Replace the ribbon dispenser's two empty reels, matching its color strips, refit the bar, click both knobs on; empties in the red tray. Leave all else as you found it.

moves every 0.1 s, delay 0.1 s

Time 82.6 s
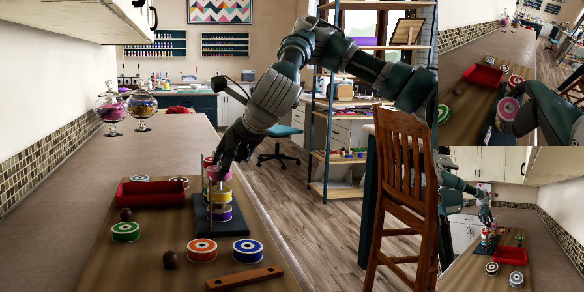C513 R503554448459591497493500600049t515514624i524578626m506579626r490540561l480539555e560486493

R500477499e507488500
R500487499r500501497l500501498
hold
hold
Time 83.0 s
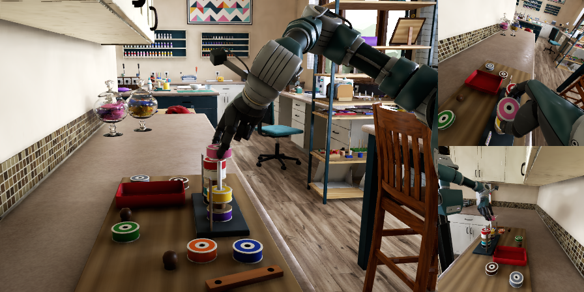C513 R503545448459591497493500600049t515514625i524578626m506578626r491541558l479540553e562482493

Rr499501499l500501499
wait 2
R491496500500501500500r500501499l500501499e496498497
R479494502500503500500
R466503504500505500500
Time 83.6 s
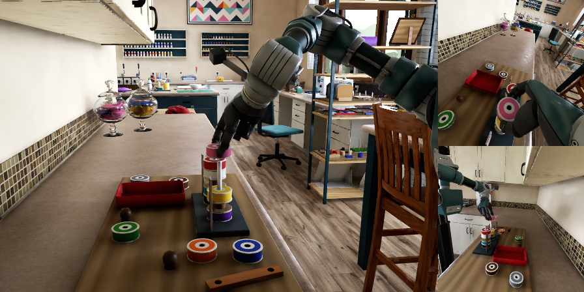C513 R500544449459591497494500600049t515514625i524578626m506578626r490542557l478541551e561481492

R457516505501506500500
R454525505501506501500
R457532504500507501500
R463538505500507501500
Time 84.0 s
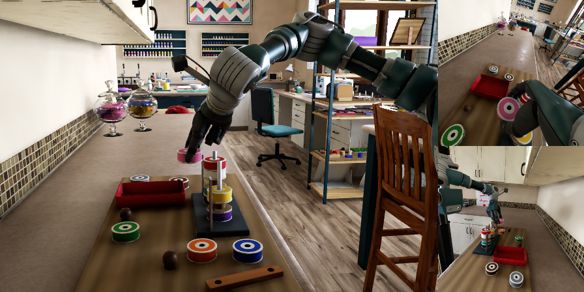C513 R482552451460592501503500600049t515514625i524578626m506578626r490542556l478542551e552491484

R468542504501507501500
R476546502501506501500
R483547501500506501500
R491540500500505501500
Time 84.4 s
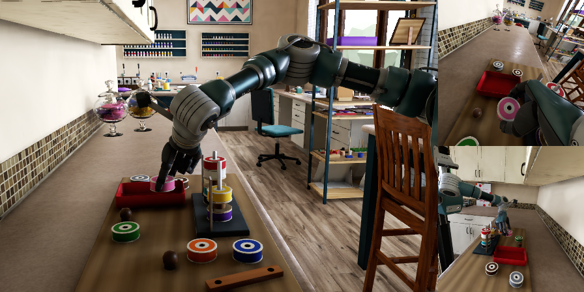C513 R469571453460592506513500599049t515514625i524578626m506578626r490542556l478542551e545506475

R497531499500504501500
R500521499
R501514499
R501507499
